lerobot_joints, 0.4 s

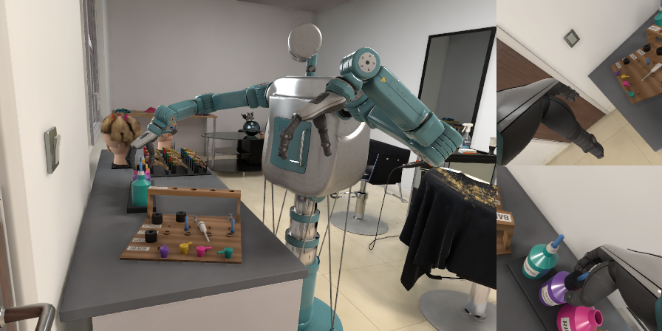R joints 74 60 -80 91 55 -53 42, 569 -360 146, -1 -1 -100, 100 -2 -1, 45, tips 15 17 124, 23 77 126, 6 77 125. L joints 40 68 -4 117 76 -91 14, 438 380 339, 0 0 -100, -97 26 0, 96, tips 15 12 123, 21 -106 124, 4 -106 125. Torso joints 364. Base. Camera 976 883 476, -58 -78 -24, -81 59 6
{"right_j1.pos": 73.9, "right_j2.pos": 60.2, "right_j3.pos": -80.0, "right_j4.pos": 91.4, "right_j5.pos": 55.4, "right_j6.pos": -52.6, "right_j7.pos": 41.9, "right_grip.pos": 46, "right_thumb_x.pos": 15.0, "right_thumb_y.pos": 17.0, "right_thumb_z.pos": 124.5, "right_index_x.pos": 23.5, "right_index_y.pos": 76.8, "right_index_z.pos": 125.7, "right_middle_x.pos": 6.3, "right_middle_y.pos": 76.5, "right_middle_z.pos": 125.2, "left_j1.pos": 39.6, "left_j2.pos": 68.5, "left_j3.pos": -3.7, "left_j4.pos": 116.6, "left_j5.pos": 76.5, "left_j6.pos": -91.2, "left_j7.pos": 14.4, "left_grip.pos": 100, "left_thumb_x.pos": 15.2, "left_thumb_y.pos": 12.0, "left_thumb_z.pos": 123.1, "left_index_x.pos": 21.2, "left_index_y.pos": -105.6, "left_index_z.pos": 124.2, "left_middle_x.pos": 4.1, "left_middle_y.pos": -106.2, "left_middle_z.pos": 125.3, "t1.pos": 364.4, "forward.pos": 0.0, "left.pos": 0.0, "turn_left.pos": 0.0}

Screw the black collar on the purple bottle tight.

{"right_j1.pos": 74.2, "right_j2.pos": 58.7, "right_j3.pos": -77.5, "right_j4.pos": 76.2, "right_j5.pos": 94.2, "right_j6.pos": -47.7, "right_j7.pos": -22.7, "right_grip.pos": 47, "right_thumb_x.pos": 14.7, "right_thumb_y.pos": 16.7, "right_thumb_z.pos": 124.4, "right_index_x.pos": 23.4, "right_index_y.pos": 76.7, "right_index_z.pos": 125.7, "right_middle_x.pos": 6.3, "right_middle_y.pos": 76.8, "right_middle_z.pos": 125.7, "left_j1.pos": 39.8, "left_j2.pos": 68.4, "left_j3.pos": -3.9, "left_j4.pos": 116.5, "left_j5.pos": 76.5, "left_j6.pos": -91.3, "left_j7.pos": 14.4, "left_grip.pos": 100, "left_thumb_x.pos": 15.2, "left_thumb_y.pos": 11.9, "left_thumb_z.pos": 123.1, "left_index_x.pos": 21.2, "left_index_y.pos": -105.6, "left_index_z.pos": 124.3, "left_middle_x.pos": 4.1, "left_middle_y.pos": -106.1, "left_middle_z.pos": 125.3, "t1.pos": 363.9, "forward.pos": 0.0, "left.pos": 0.0, "turn_left.pos": 0.0}
